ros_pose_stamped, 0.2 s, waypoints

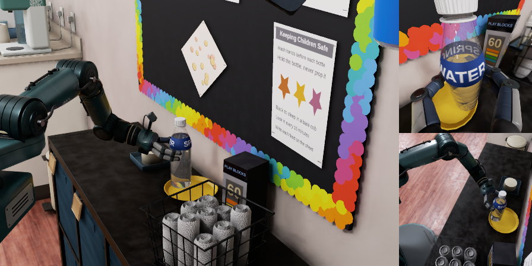R 542 -355 157, -6 -96 -26, -100 6 1, 56, tips 0 -38 122, 10 33 123, -10 32 123. Camera -707 -556 709, 93 10 -36, 12 -99 1
pose: {position: {x: 0.5420, y: -0.3554, z: 0.1573}, orientation: {x: 0.546, y: -0.576, z: 0.416, w: 0.444}}
gripper: {position: 0.0564}
thumb: {thumb_x: 0.0000, thumb_y: -0.0383, thumb_z: 0.1222}
index: {index_x: 0.0097, index_y: 0.0327, index_z: 0.1228}
middle: {middle_x: -0.0097, middle_y: 0.0324, middle_z: 0.1230}

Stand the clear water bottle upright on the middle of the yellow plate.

pose: {position: {x: 0.5728, y: -0.3728, z: 0.1492}, orientation: {x: 0.576, y: -0.545, z: 0.443, w: 0.419}}
gripper: {position: 0.0415}
thumb: {thumb_x: 0.0000, thumb_y: -0.0249, thumb_z: 0.1203}
index: {index_x: 0.0097, index_y: 0.0217, index_z: 0.1212}
middle: {middle_x: -0.0097, middle_y: 0.0214, middle_z: 0.1214}
